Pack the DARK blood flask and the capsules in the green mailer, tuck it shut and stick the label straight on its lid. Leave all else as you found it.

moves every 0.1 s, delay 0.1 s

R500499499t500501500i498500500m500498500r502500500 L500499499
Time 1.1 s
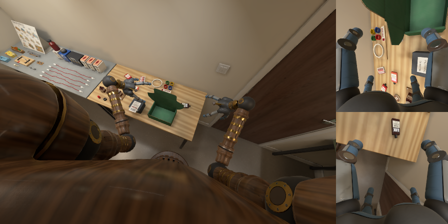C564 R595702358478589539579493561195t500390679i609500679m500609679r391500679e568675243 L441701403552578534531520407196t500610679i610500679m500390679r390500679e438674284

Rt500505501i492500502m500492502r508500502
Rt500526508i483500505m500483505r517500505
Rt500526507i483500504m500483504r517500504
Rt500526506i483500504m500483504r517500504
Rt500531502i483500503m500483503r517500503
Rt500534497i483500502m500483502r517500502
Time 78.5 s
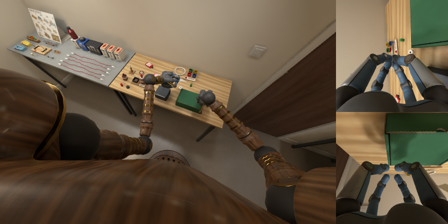C564 R578702382523581554458458581028t500476679i523500679m500524678r476500678e623652260 L521682415571552547526544414003t500511679i511500678m500489678r489500679e463673280

L512499497503518497500r514500492
L511499495504518497500
L511500493504518497500e519489526
L510501493504518498500
L511501492505518500500
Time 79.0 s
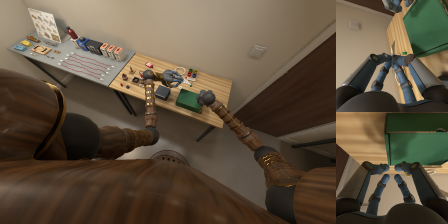C564 R578702381523581554458458581028t500476679i523500679m500524678r476500678e624651260 L529681412587544523498549413002t500511679i511500678m500489678r490500679e473668292

L511502490505518501500
L512503488505518502500
L513504486505518503500
L515505485505518504500
L516507483505518505500
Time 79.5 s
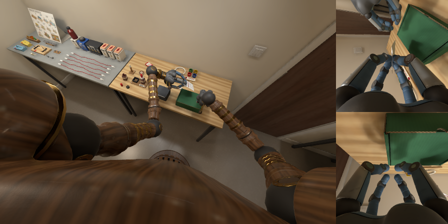C564 R578702381523581554458458581028t500476679i523500679m500524678r476500678e624652260 L536683405589546497468557424002t500511679i511500678m500489678r490500679e478663303

L517508482505517506500
L517511482505517506500
L519514483505517506500
L518516486503516504500
L514516489502513503500
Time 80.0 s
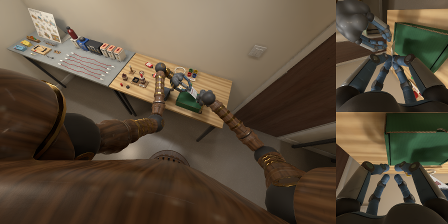C564 R578702381523581554458458581028t500476679i523500679m500524678r476500678e623652260 L546690396579556474441559445002t500511679i511500678m500489678r490500679e481659309

L508510494501507502500
Lt500492496i490500494m500511494r512499493
Lt500493496i491500495m500509495r511499494
Lr510499494
hold
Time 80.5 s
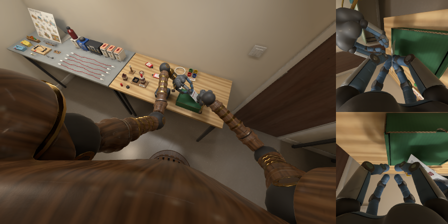C564 R578702381523581554458458581028t500476679i523500679m500524678r476500678e623652260 L549694393575557468435558451003t500511679i511500678m500489679r490500679e482657312

hold
L499499500
hold
hold
hold
L499508499500501500500
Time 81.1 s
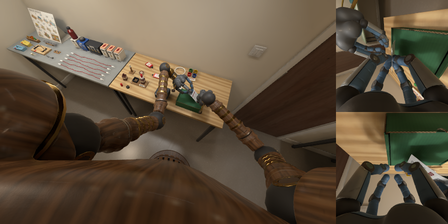C564 R578702381523581554458458581028t500476679i523500679m500524678r476500678e623652260 L549694394575557468435558451003t500511679i511500678m500489679r489500679e482657312

R497500500 L499517500
R487505507 L496519501
R475510514e484502522 L492517503501500499500
R470512517501499499500e481502526 L490516503
R471512516e481502523 L490517503
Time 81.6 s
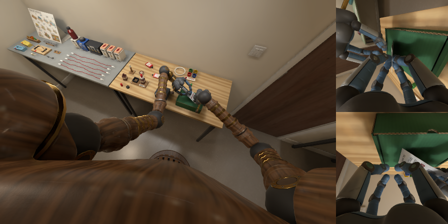C564 R571705386523581554458458581028t500476679i523500679m500524678r476500678e620652265 L547703395575557467435558452003t500511679i511500678m500489679r489500679e481657314

R479513510 L494516501
R487513504 L497513500
R493511501 L499508498
R495508501
R498505500
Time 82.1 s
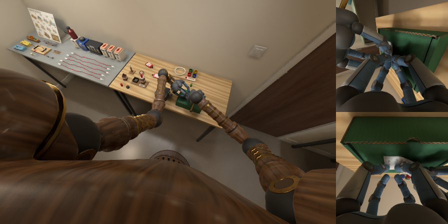C564 R563712390523581554457458580026t500478678i523500678m500524678r476500678e613654271 L545710395575557467435559452003t500511679i511500678m501489679r490500679e479657315

Li491500495
Rt500496502
Ri502500501 Lm500510494
Rt500495502 Li503500500m500497500
Rt500494503i503499502
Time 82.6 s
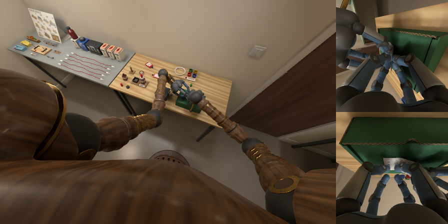C564 R563712390523581554457458580025t500479677i522500678m500524678r476500678e612654271 L545710396575557467435558452003t500511679i511500678m501489679r490500679e479657316

hold
Rt500493504 Li503501500m499497500r506500497
Ri504499502 Li503502500m498497500
Rt500492504 L499499500i503503500m497497500
Li503503500m497497500
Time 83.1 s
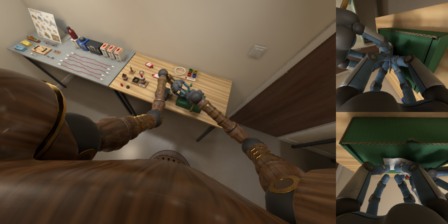C564 R563712391523581554457458580025t500479678i522500679m500524678r476500678e612654272 L545710396575557467435558452006t500509678i517500679m501483679r490497678e479657316

Rt500491504i505499502 Li503502500m497497500
Li503500500m498497500
Rt500490504 Li503498500m500497500
Li503498500m502497500
Rt500489504i506499501 Lt500496498m503497500
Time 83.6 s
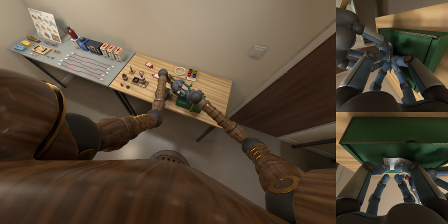C564 R563712391523580555457458580025t500478678i522500679m500524678r476500678e612654272 L545710396575557467435558452010t500509677i521501678m499479679r490497679e479657316

Rt500489505i506499502 Li503499501m501497500
Rt500489505
R499505499t500489505i506500502
R499507499t500488505i506500502
L496499501i501500500
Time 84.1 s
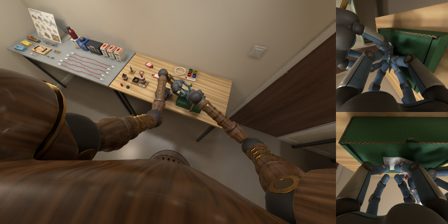C564 R563712391523580555457458580026t500478678i523500678m500524678r476500678e612654272 L545710396575557467435558452013t500509678i524500679m500476679r490497679e479657316

R499507499 L493499503
Rt500487506 L491499503
Rt500486506 L490498504
Ri507499503 L489497504
Rt500484506i507498503 L489497504
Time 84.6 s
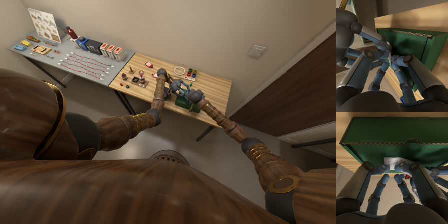C564 R562712391523581555457458580025t500479677i523502678m500524678r476500678e612654272 L543711397575557467435558452014t500509678i525500679m500476679r489497680e478656317

L489498505
Rt500483507i506496503 L488498505
Rt500482507 L490499503
R501507499i506496503 L492499502e501497505
Ri506495503 L489497504e501496507
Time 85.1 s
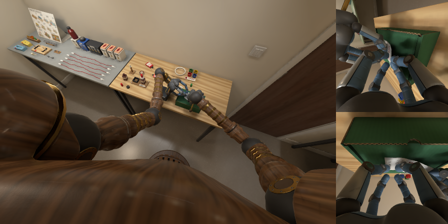C564 R563712391523580555457458580026t500478678i524502679m500524678r476500678e612654272 L538710399575557467435559452013t500508677i525500679m500476679r490496679e477656319

L485494505
Rt500482507 L478491507
L471487508
R502506499i506494503 L465483503
R502505499 L462480497
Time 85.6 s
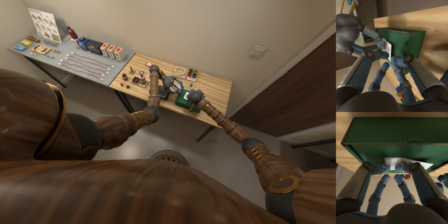C564 R562712391523580555457458580026t500478678i524501679m500524678r476500678e612654272 L526705403575557468435559452013t500508677i525500679m500476679r490496679e475655321

R502504499t500482507i506494503 L466482494e475508497
R502504498 L472485494e464509498
R502504498 L474487494e461508499
L476488495e465506500
L479490495e471503500
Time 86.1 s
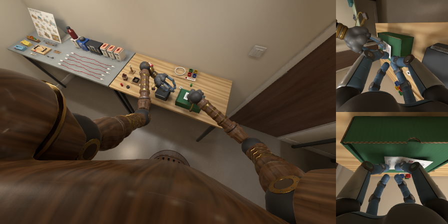C564 R562711391523580555457458580028t500476679i525499680m500524678r476500678e613654272 L509697400575558468434558452013t500508677i525500679m500476679r490496679e461660319

Rt500485506i505496502 L489494496e483500501
L497498498
Rt500486505i504497501
hold
Rt500487505 L501499499
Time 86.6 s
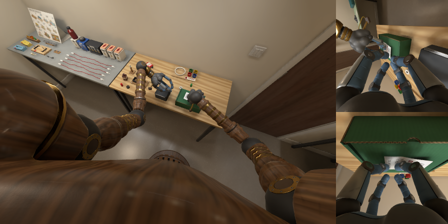C564 R562711391523580555457458580028t500476679i525499679m500524678r476500678e613654272 L505695400575557467435559452013t500508677i525500679m500476679r490496679e453661318

hold
Rt500487505i503498501 L501499498
L502499498
Rt500488505
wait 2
R502498498t500488505 Lt500511502i494500500m500506500r491504500
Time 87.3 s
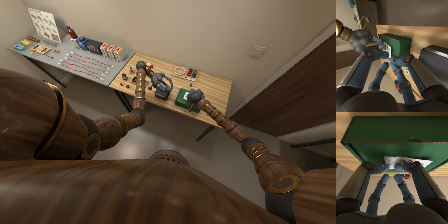C564 R563712391523580555457458580028t500476679i525499679m500524678r476500678e612654272 L505695399575557467435559452013t500508677i525500679m500476679r490496679e453661318

R500492499i502498501 Lt500515502i499500500m499500500r486504500
R490493507t500491503i499501500 Lt500518502i506500500m500494500r481503501
R479496515t500498500i497502499e486494526 Lt500520501i513500500m500487500r480501501
R473498519t500506498i497502499e483493531 Lt500520500i518500500m500483500r480500501
R474500519t500509497 Lt500518500i517500500m500483500r482500500
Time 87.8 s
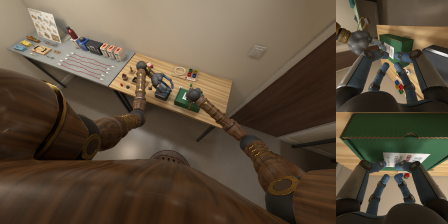C564 R558709394523581554457458580039t500465683i526498680m500524678r476500678e609653277 L505695399575557467435558452035t500527679i528500679m500472679r473500679e452661318

R484505510t500509497
R495509502
R501508498
R501506498
R500506498
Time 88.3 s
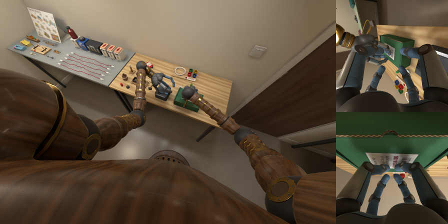C564 R551711399524580554457458580026t500478678i523500679m500524678r476500678e604652283 L505695399575557467435559452069t500545679i544500679m500456679r456500679e453661317

R500504499
R500496499t500495502i502499501
R499488497
R495489485
R490497473t500500501e501506488
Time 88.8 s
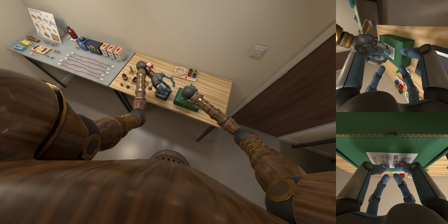C564 R551710399523581554457458580028t500476679i524500679m500524678r476500678e605652283 L505695399575557467435558452070t500545679i544500679m500455679r455500679e453661317

R492506478t500501500
R498510492
R500510499
R500507500
hold
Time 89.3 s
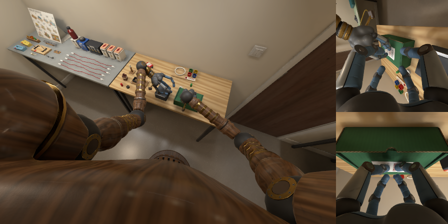C564 R548712392523580555457458580026t500478678i524500679m500524678r476500678e604655279 L505695399575557467435559452070t500545679i544500679m500455679r455500679e453661318

Rt500496502i501499501
R500495500t500495502i502498501
R500487500t500494503
R500482499
R500482498t500501500
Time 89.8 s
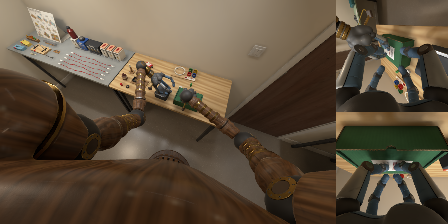C564 R548710392523581554457458580028t500476679i524500679m500524678r476500678e604655279 L505695399575557467435558452070t500545679i544500679m500455679r455500679e453661318

R500489498i500501500
R500496499
hold
hold
R495505513e494493516
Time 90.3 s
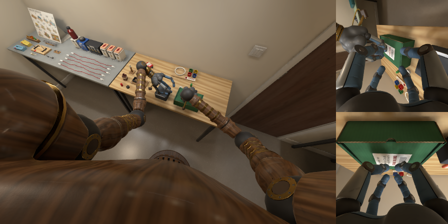C564 R548705392523581555457458580028t500476679i524500679m500524678r476500678e605654280 L505695399575557467435559452070t500545679i544500679m500455679r455500679e453661318

R490511525
R492514519
R497515506
R501511499
R501506497
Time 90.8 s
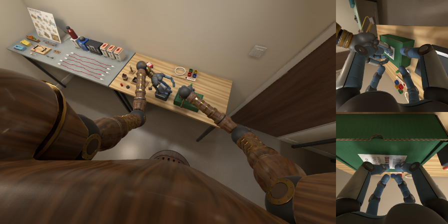C564 R545712399524581554457459580027t500477679i524500679m500524678r476500678e601652285 L505695399575557467435558452070t500545679i544500679m500455679r455500679e453661317

R500505498t500496501i501498500
R500503499t500494502
R500495499t500493503i502496501
R500486499t500493504i503496502
R501481499t500494503i501499501
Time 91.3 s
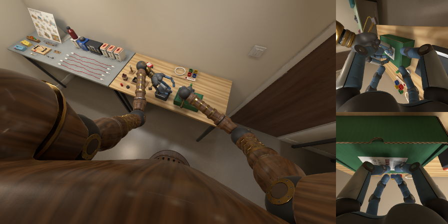C564 R545712399523581554457458580026t500478678i523500678m500524678r476500678e601653285 L505695399575557467435559452070t500545679i544500679m500455679r455500679e453661318

R501483498t500501500i500501500e504494507
R500490498
R500496499
hold
hold
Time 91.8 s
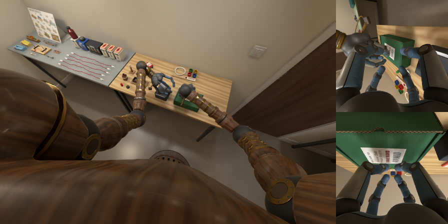C564 R545705399523581555457458580029t500475679i524500679m500524678r476500678e602651287 L505695399575557467435559452070t500545679i544500679m500455679r455500679e453661318

R513489492t500498499i503500500m500503500r497500500
R526479484t500492499i508500500m500509500r491500500
R534480476t500487499i514500500m500514500r486500500
R538486470t500483500i517500500m500517500r483500500e528502469
R539493466t500487500i515500500m500514500r486500500e529502464
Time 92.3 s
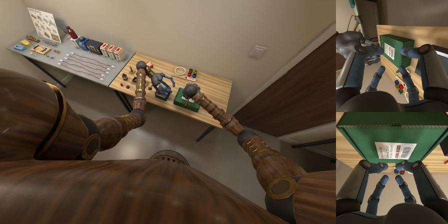C564 R554699393523580555457458580042t500469678i530500679m500530678r470500678e609652279 L505695399575557467435559452070t500545679i544500679m500455679r455500679e453661317

R538497465e527502461
R537499464e525500460
R537498464e526496461
R537495466
R536493468
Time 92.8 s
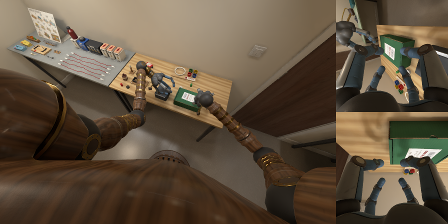C564 R574697375523580555457457580069t500456678i545500679m500544678r456500678e624652257 L505695399575557467435559452070t500545679i544500679m500455679r455500679e453661318

R530493473
R523494479
R513497488
hold
R499500499499500500500
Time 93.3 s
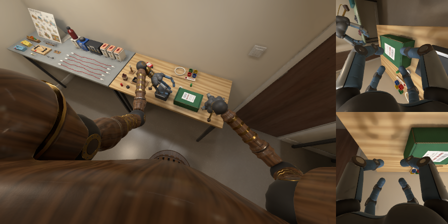C564 R588694363523580555457458580069t500456678i545500679m500544678r456500678e634648242 L505695399575557467435559452070t500545679i544500679m500455679r455500679e452661318

hold
R499499499
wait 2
R499499499
hold
R499499500
hold
